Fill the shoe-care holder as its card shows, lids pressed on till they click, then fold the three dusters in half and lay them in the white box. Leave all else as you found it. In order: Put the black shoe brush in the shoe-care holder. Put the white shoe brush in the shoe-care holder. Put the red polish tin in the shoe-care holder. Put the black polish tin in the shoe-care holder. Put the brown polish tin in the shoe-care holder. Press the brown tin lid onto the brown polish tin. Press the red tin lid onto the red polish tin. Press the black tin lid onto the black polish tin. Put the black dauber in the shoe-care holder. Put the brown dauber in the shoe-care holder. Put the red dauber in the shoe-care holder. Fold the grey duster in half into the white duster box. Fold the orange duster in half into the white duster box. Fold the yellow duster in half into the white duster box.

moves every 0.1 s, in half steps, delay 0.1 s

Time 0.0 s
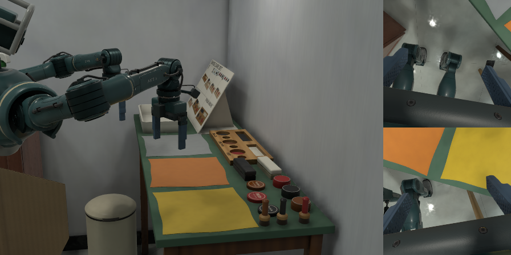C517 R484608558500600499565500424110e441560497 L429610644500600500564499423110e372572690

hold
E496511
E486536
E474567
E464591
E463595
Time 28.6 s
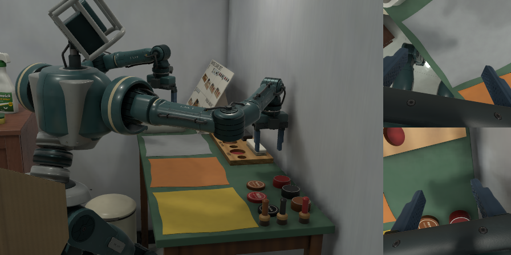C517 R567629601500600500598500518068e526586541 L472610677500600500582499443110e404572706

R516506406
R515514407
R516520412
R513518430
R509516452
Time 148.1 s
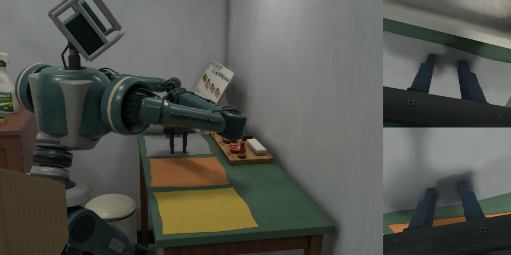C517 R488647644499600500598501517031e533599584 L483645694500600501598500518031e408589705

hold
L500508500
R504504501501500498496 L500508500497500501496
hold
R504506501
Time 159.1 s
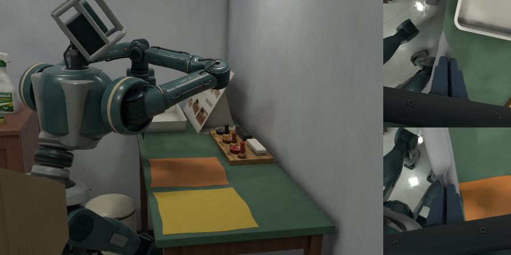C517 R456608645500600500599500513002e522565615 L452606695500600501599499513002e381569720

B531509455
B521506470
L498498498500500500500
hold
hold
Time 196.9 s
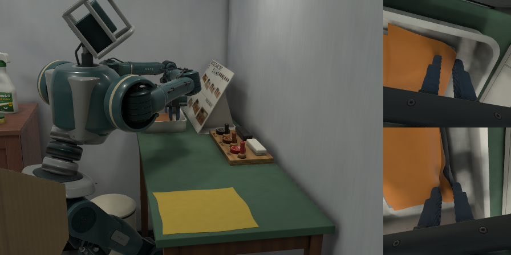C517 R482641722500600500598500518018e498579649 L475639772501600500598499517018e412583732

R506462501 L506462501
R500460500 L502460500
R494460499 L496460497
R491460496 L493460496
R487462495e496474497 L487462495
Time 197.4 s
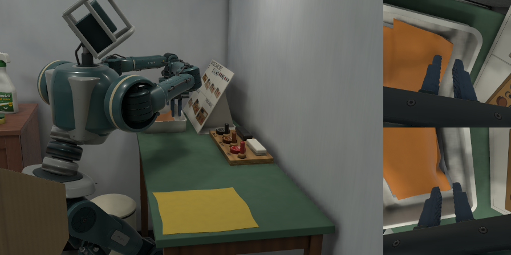C517 R483632722500600500598500518018e499575649 L477629772501600500599499517018e414578730

R487464495e497476495 L485464495
R487472495e496482499 L487472495
R491480496 L491480496
L496492497
R498496500
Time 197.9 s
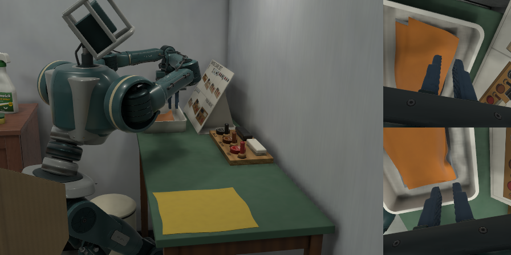C517 R480623721500600500598500518018e498569648 L473621771501600500599499517018e409574732

hold
L500500500
R502500498500498500526 L501500496500498500526
R509500483500494500500 L502500480500494500500
R517500465500488500500 L502500458500488500500
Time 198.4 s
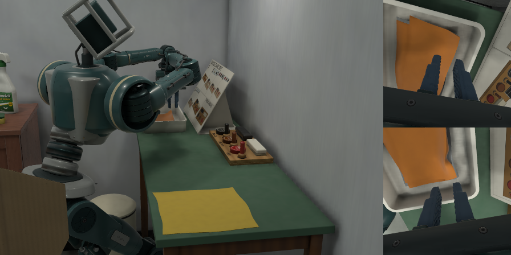C517 R480623721500600500598500519024e498569648 L473621770501600500598499518025e409574732

R527498444500482500500 L503498433500480500500
R534498433500476502500 L504498417500474500500e467490512
R537498426498472502500 L504500409498474500500e474490509
R537498426498472500500 L504500407498474500500e483488505
R535498425498474500500 L504500409498472500500
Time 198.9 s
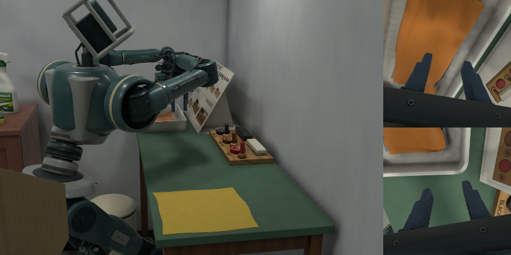C517 R488622705500600500592500538044e513568636 L474621751501600501593499537044e401572735

R535498425500474500500e548492432 L506498409500472500500
R537500426500472502500 L506500409498474500500
R537500426498472502500 L506500407498474500500
R539498428498474500500 L506500407498472502500
R542498431498474500500 L508498410500472502500
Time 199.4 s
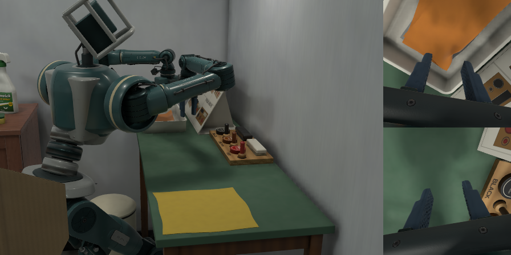C517 R499622683500600500579500562044e528568613 L476620724500600500579499561044e401570735

R551500439498472500500 L509500410500472500500
R559504448498470500500e521504437 L511502411498470500500
R564504455500470500500 L513504411498470500500
R565502458500472500500 L516502409500470500500
R565502458498472500500 L514502409500470500500
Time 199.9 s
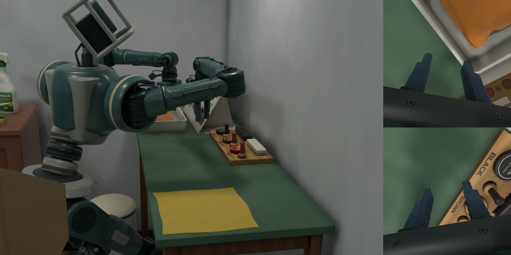C517 R513622671500600501562500579044e533569600 L479621703500600500562500578044e408568732

R563504459498472500500 L513502415500472500500
R551504467500476500500 L511502433500476500500
R537502477500484500500 L508502451498484500500
R518500489 L503500476498492500500
hold
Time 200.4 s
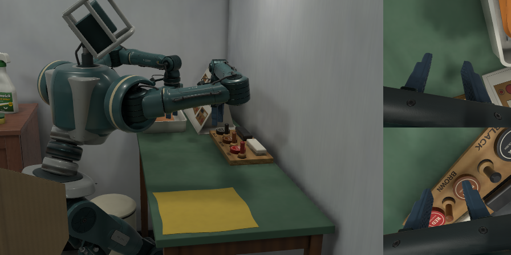C517 R526623662500600500545500590044e535572588 L482621685500600500545500589044e418566726

L500500500
hold
R500500500500498500500 B500500499
B499498495
R500500500500500500500 B498496486
B496493475
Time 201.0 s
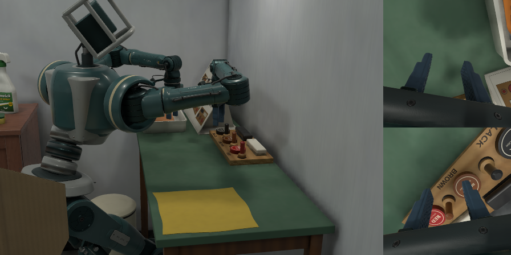C517 R527623661500600500545500589044e535572587 L483621683500600500546500589044e419566725

B495490464
L500500500 B493487455
B492485446
B491483439
B490481432
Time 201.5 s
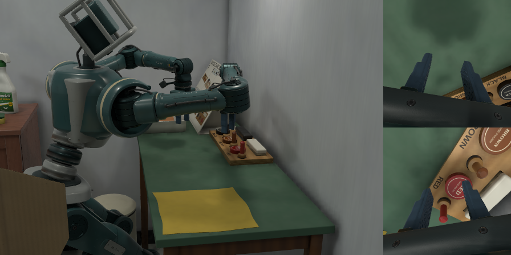C517 R535623635500600500559500581044e532572563 L495621664500600500559500581044e436566717

B488480427
B487479423
B487478420
B487477418
B487477418
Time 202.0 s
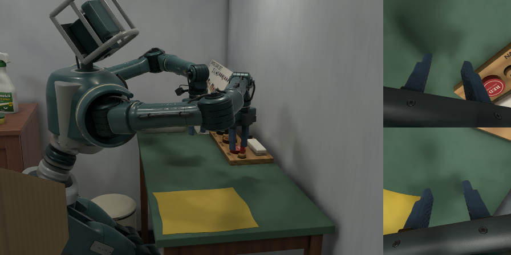C517 R538623581500600500581500559044e511572511 L509621621500600500581500559044e471566687

B487478420
B488479423
B489480427
B490482432
B491484439
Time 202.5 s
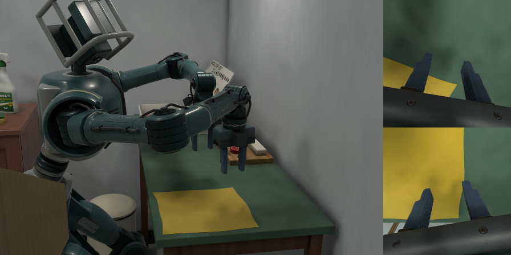C517 R528623538500600500593500537044e487572480 L510621584500600500593500536044e489566660

B492485447
B493487456
B495490465
B496493475
B498496485
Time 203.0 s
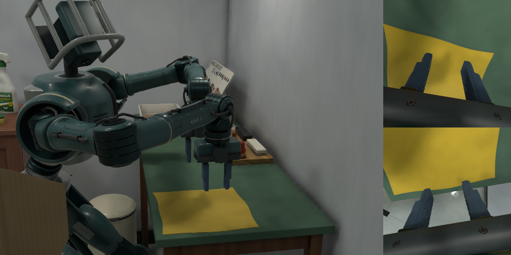C517 R516623511500600500598500521044e463572459 L505621560500600500598500520044e498566637

hold
hold
hold
hold
hold
R499512499 L499512499
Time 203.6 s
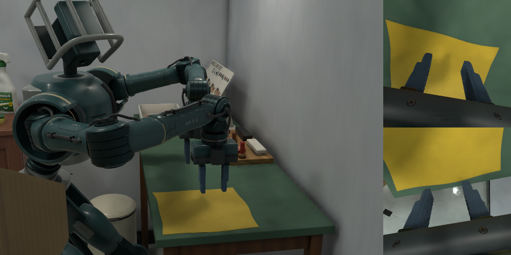C517 R514623509500600500598500519044e460572457 L505621558500600500598500518044e499566633

R497526497 L499526496
R495540494500502500500 L498540494500502500500
R495548491 L498548491
R495554491 L496554490500502500500
R495554494 L496554490
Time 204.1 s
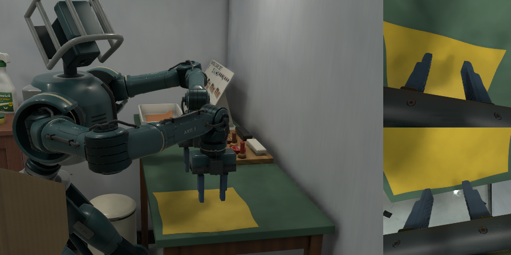C517 R513630508500600500598500518044e459576456 L505629557500600500598500517044e500570632

R496554496500502500500 L496554493
R498550494 L497552497
R499542496 L499542499500502500500
R500528500 L500530500
R500514500 L500514500
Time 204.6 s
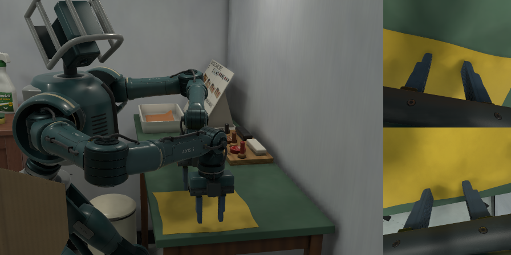C517 R512644506500600500598500517044e458582455 L504642555500600500599500517044e501577630

Re501496501
hold
hold
hold
R500502500 L500502500
R500506500 L500506500
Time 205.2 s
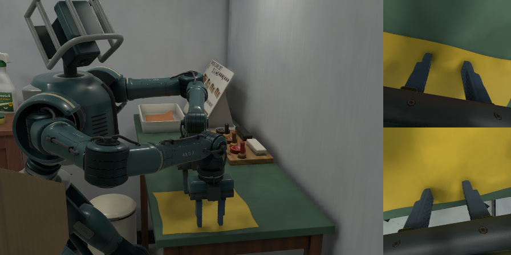C517 R512646507500600500598500517044e458582455 L504644555500600500599500516044e501578630

R500508500 L500508500
R500508500 L500506500
R500506500 L500506500
R500506500 L500508500
R500508500
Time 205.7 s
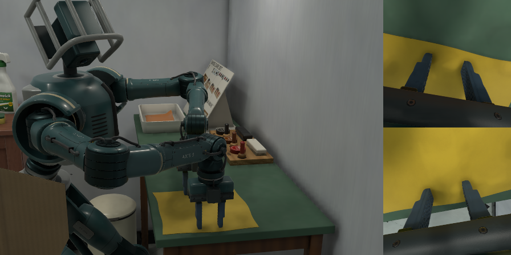C517 R512647507500600500598500517044e458583455 L504645555500600500599500516044e501578630

hold
R500508500 L500506500
hold
hold
R500508500500500500494 L500506500500500500494
R500506500
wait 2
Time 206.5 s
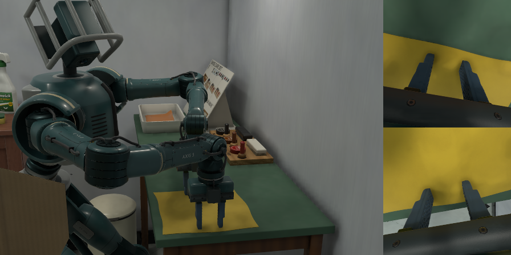C517 R512647507500600500598500517044e459583455 L504645555500600500599500516039e501578630

hold
hold
R500506500501500499496 L501508499500500500496
hold
R503508500 L500506500
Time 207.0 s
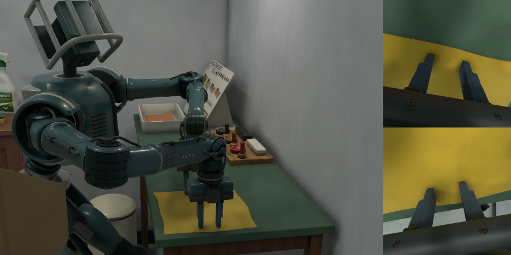C517 R512647507500600500598500517035e458583455 L504645555500600500599500516039e501578629

hold
R503506500500500500496 L501506501500500500495
hold
R503506500500500500495 L503508500500500500496
hold
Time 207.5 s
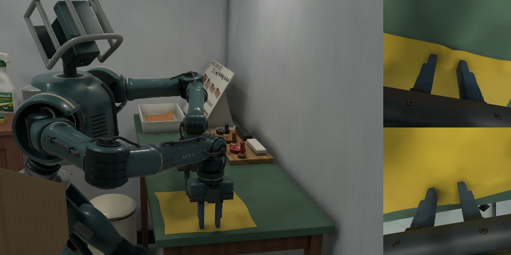C517 R512647507500600500598500517032e459583455 L504645555500600500599500516031e501578630

R500508500501500499496 L500506500500500500495
hold
R500506500500500500495 L500508500500500500496
hold
R501508499500500500496 L501508501501500501495
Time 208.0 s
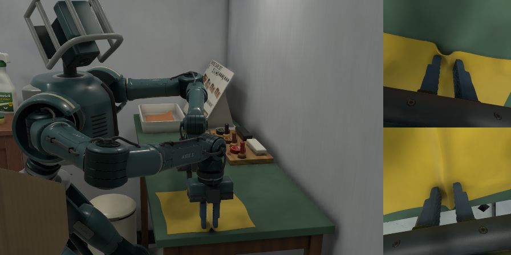C517 R512647507500600500598500517019e458583455 L504645555501600500599499517020e501578630

hold
R501508499500500500492 L499506501501500501492
R501506499500500500492 L499506501500500500492
L499508501
R499508499500500500495 L499508501501500501495
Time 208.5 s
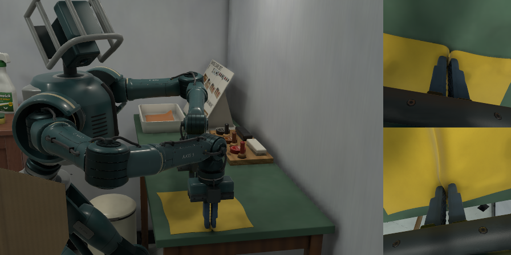C517 R512647507500600500598500517006e459583455 L504645555501600500599499517005e501578630

hold
hold
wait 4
R499500499 L499498501
R499488499 L499488501
R499474499 L499472501
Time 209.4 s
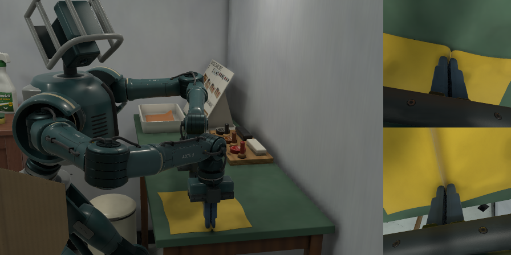C517 R512646507500600500598500517002e458582455 L504644555500600500599500517002e501578630

R499460499 L500462500
R500456500 L500458500
R500458500 L500458500500500500500
R499458501 L500458500
R500458500 L500458500
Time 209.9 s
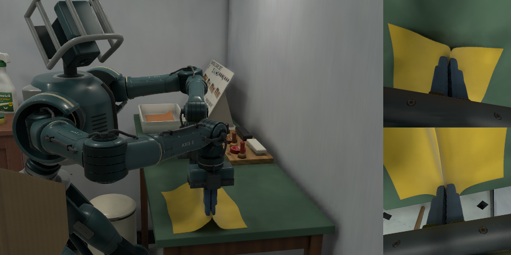C517 R512637507500600500598500517002e458579454 L504634555500600500599500517002e500573630

R500458500 L501458501
R500458500 L501458501
R500458500 L500458500
R500458500e501480504 L500458500
R500458500e501478504 L500458500
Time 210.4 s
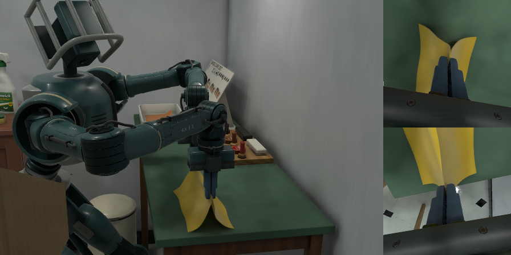C517 R512625507500600500598500517002e458575455 L504623555500600500599500517002e500568631

R500458500e501480504 L500458500
R499460501e501484504 L501458501
R498460504e502484506 L501462504
R495462510500502500500e502484506 L501464510500502500500
R492466515500506500500e502484506 L501466516500504500500
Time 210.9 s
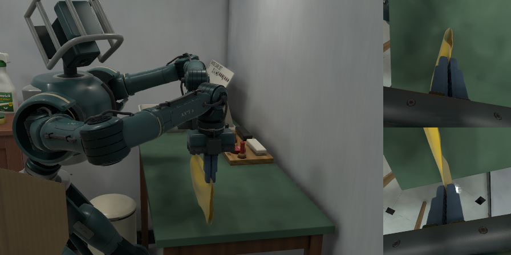C517 R512614507500600500598500517002e458570456 L504612556500600500599500516002e498563631

R487474522500508500500e505484509 L502472523500508500500
R487476528500510500500 L501476528500510500500
R485476532501510501500 L501476531500510500500
R485476532501510501500 L501476531501510501500
R483476532500510500500 L502478533501510501500
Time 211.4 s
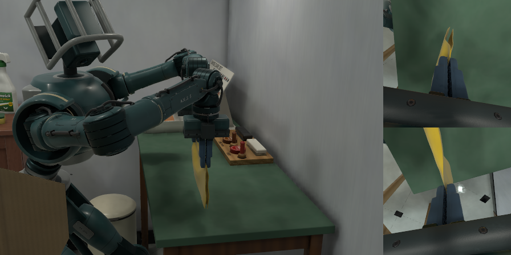C517 R509607514500600500600500510002e459566458 L504605563500600500600500509002e497560637

R483478532500510500500 L502478533500510500500
R484478533500510500500 L501476534500510500500
R487478530500510500500 L501478531500510500500
R489482523500508500500 L500482524500510500500
R491488516500506500500 L500488518
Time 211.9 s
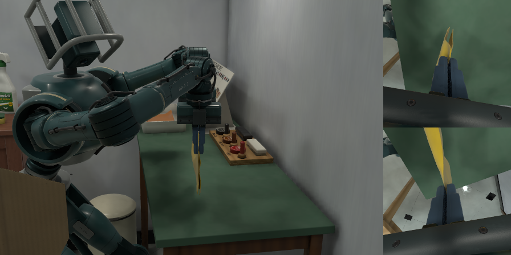C517 R505601522500600500600500500002e462562462 L505599571500600499600500500002e495558644

R495494510 L501494510
hold
L501500499500502500500
hold
hold
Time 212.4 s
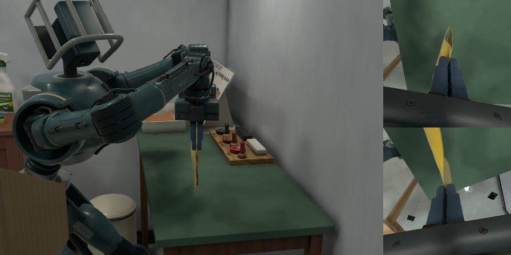C517 R504600524500600500600500499002e462561463 L505598573500600500600500497002e495558646

hold
hold
hold
hold
hold
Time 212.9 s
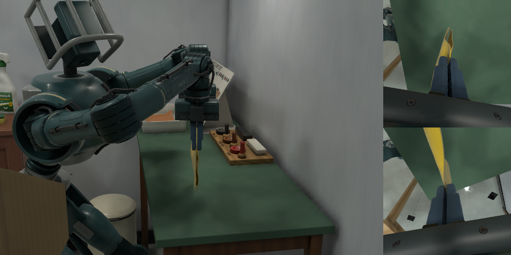C517 R504600524500600500600500499002e462561463 L505598573500600500600500497002e495558646

hold
B501501504
B502504513
B503507523
B504510534
B506512543
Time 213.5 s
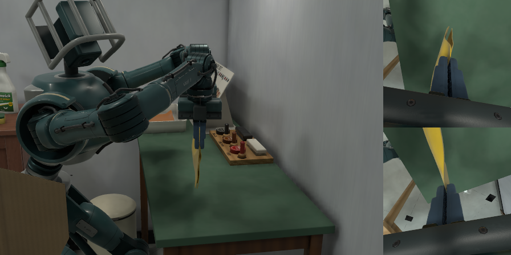C517 R506600528500600500600500502002e467561466 L506598578500600500600500501002e493558651

B507515552
B508517560
B508520567
L498500501 B509521573
B509522577
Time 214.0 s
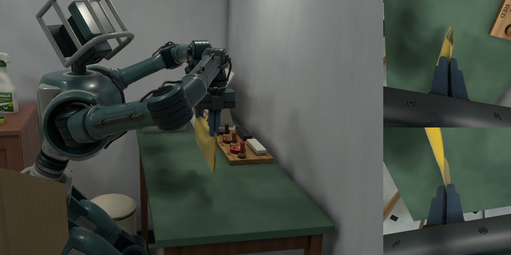C517 R517600557500600500598500522002e491561489 L507598606500600500598500520002e480558675

B510523580
B510524582
B510524582
B509523580
B509522577
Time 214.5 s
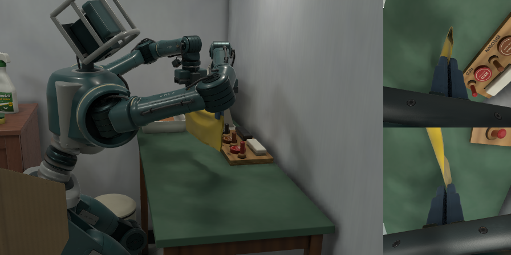C517 R523600603500600500587500549002e518561530 L499598646500600500588500548002e453558705

B509521573
B508520568
B508518562
B507515554
B506513545
